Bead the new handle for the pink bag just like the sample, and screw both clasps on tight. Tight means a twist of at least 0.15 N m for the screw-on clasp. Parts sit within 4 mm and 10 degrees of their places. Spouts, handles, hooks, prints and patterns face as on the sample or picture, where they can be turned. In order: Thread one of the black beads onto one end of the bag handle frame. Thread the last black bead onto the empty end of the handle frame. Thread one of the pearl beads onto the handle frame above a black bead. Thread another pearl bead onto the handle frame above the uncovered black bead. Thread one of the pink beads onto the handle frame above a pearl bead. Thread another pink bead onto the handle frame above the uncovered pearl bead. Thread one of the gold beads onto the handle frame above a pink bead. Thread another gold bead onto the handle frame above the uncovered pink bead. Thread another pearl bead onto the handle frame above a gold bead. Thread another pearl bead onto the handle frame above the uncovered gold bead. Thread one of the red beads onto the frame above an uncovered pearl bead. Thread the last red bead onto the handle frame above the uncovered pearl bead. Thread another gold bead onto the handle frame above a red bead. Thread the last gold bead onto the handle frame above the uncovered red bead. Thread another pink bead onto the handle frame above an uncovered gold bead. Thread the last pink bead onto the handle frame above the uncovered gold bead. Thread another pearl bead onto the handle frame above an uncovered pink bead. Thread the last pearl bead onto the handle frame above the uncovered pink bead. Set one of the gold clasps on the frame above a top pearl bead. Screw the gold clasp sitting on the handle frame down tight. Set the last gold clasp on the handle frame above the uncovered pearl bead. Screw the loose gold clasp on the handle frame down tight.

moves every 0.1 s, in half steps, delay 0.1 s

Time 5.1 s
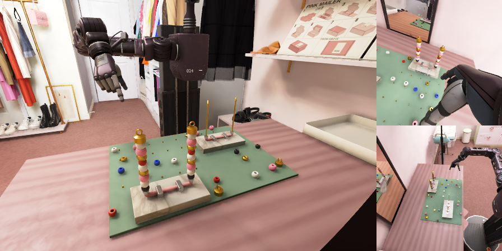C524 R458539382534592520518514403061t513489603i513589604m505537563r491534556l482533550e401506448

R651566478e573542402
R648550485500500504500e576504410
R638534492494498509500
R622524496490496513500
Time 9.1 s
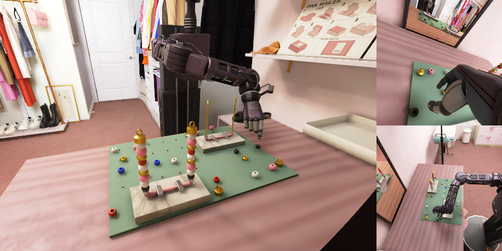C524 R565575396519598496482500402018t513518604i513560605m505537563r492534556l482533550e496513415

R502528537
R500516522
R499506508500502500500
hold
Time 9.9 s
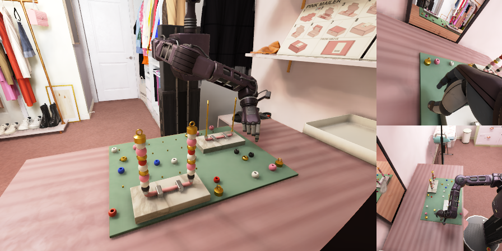C524 R566580402520598496480500402018t513518604i513560605m505537563r492534556l482533550e499513417

R502496501500498500500
R508490497501492498500e503486499
R513480488499486497500e499472497
R520472478498476495500
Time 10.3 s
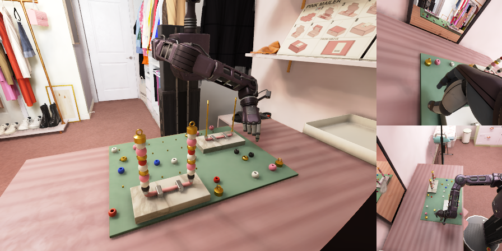C524 R567579401521598497484500401018t513518604i513560605m505537563r492534556l482533550e499510416

R521468469498468493500
R518470466500464494500
R512472464500462494500
R505478465501460492500
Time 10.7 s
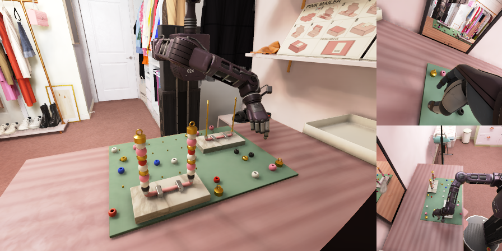C524 R571573395525597501505500400018t513518604i513560605m505537563r492534556l482533550e494506414

R497488469501460492500
R488494470501462492500e454496486
R482502474501462492500e455498489
R479506477503460493500e457500489
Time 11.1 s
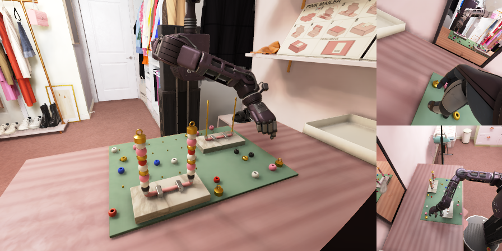C524 R570571388528595510532500405018t513518604i513560605m505537563r492534556l482533550e485505412

R475510482504460495500e461504491
R474510483504460495500e466502493
R477512489504460495500e474500496
R480512490502460494500
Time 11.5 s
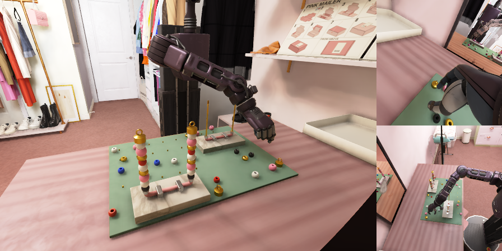C524 R565573385528594520557501418018t513518604i513560605m505537563r492534556l482533550e478506410

R481512493502462494500
R481514495504462495500
R480516496504460495500
R478518500503460497500
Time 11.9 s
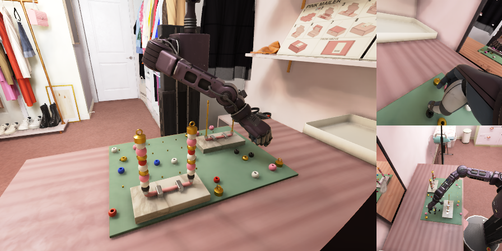C524 R561576383525592530577500436018t513518604i513560605m505537563r492534556l482533550e474515411

R478520502503464497500
R480518501503474497500
R484514502503482499500
R490506503
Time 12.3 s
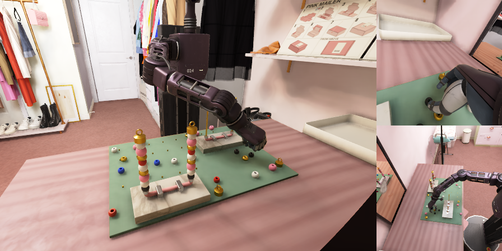C524 R556579382520591537589500454018t513518604i513560605m505537563r492534556l482533550e473524412

hold
R501500503
hold
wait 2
R504506506
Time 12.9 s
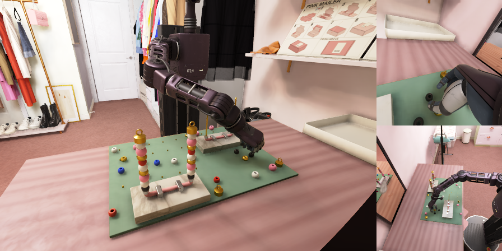C524 R555580382518591538590500456018t513518604i513560605m505537563r492534556l482533550e473524412

R507514509
R511526511
R511532511
R507530509
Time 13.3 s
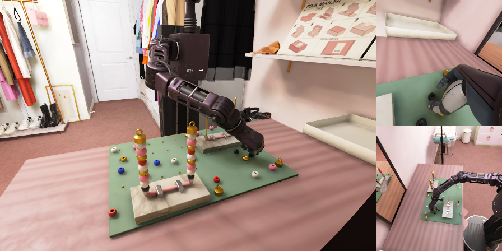C524 R557585384518591538590500456018t513518604i513560605m505537563r492534556l482533550e475527413

R505524509
R503514503
hold
hold
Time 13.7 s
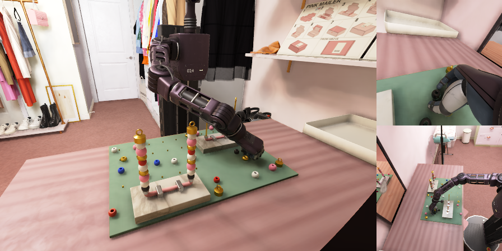C524 R557588385518591538590500456018t513518604i513560605m505537563r492534556l482533550e476529414

hold
Rt500505500i500496500
hold
Ri500496500
Rt499504500i500495500
Rt499504500i500495500
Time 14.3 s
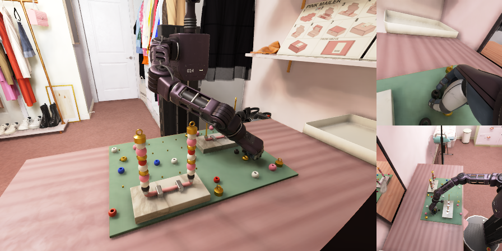C524 R557588385518591538590500456013t513522604i513558605m505536562r492534556l482533550e476529414

Ri500494500
Rt500504500i501494500
Rt500505500i501493500
Rt500502500i500495499
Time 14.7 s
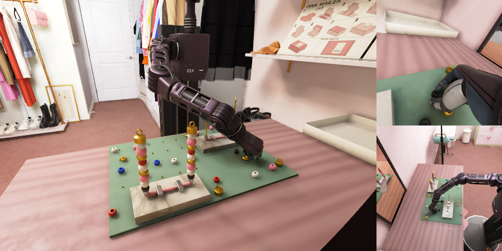C524 R557588384518591538590500456008t513525605i513554606m505536562r492534556l482533550e476529414

Rt501506498i501491497m500500498r500500498l500500498
Rt501509497i502489496m500500497l501500498
Ri502490497r500500497
R501498503t501510497i502489497m500500497l501500498
